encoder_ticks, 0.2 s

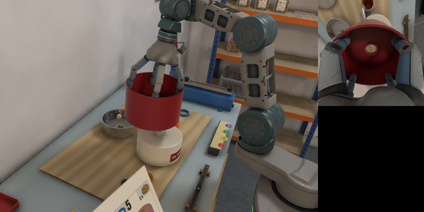R joints 22 -3 11 80 -75 78 -56, 563 -51 275, 10 18 -98, -39 91 13, 147, tips 0 -85 158, 83 0 159, 0 81 159, -81 0 159. Torso joints 555. Base. Camera 272 756 695, 28 -83 -49, -93 -36 9
2298,2015,2172,2960,1191,2937,1406,147,0,-85,158,83,0,159,0,81,159,-81,0,159,555,0,0,2048

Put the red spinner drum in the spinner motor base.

2349,1963,2086,3133,1436,2908,1078,160,0,-99,153,103,0,150,0,115,144,-115,0,144,556,0,0,2048
